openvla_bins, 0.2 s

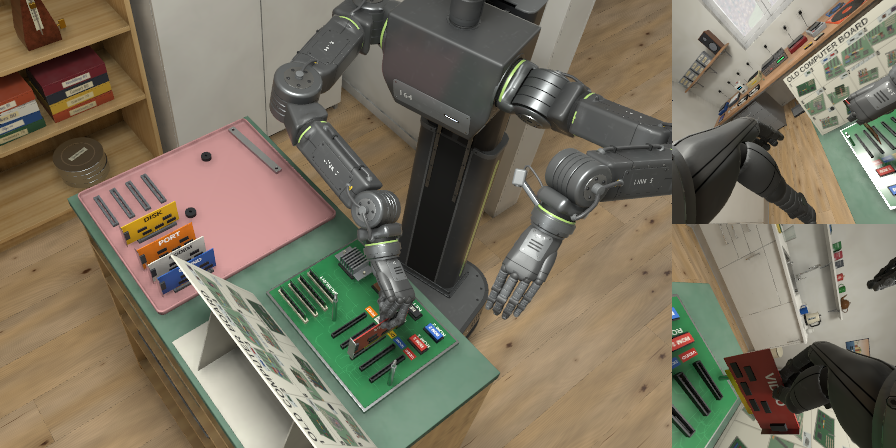R 89 173 1192, -32 87 38, 68 49 -55, 0, tips 13 35 103, 20 43 105, 6 43 105, -9 35 47, -18 35 42. L 270 96 1047, -4 63 78, 61 -60 52, 81, tips 13 10 103, 18 -89 104, 3 -90 105, -11 -90 102, -24 -88 86. Base. Camera 1202, 4 -63 -78

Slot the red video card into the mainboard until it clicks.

133 151 149 130 127 128 0 128 128 128 128 128 128 128 128 128 128 128 128 128 128 128 128 128 128 128 128 128 255 128 128 128 128 128 128 128 128 128 128 128 128 128 128 128 128 128 128
